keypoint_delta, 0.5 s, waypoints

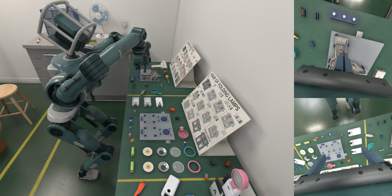R -32 411 755, 0 100 0, -3 0 100, 110. L 8 613 1196, -1 100 -1, -4 1 100, 3. Base. Camera 695, 2 61 79, 100 -4 0

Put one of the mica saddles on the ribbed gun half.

R500500500 L579503606501500505501501496 B500500500
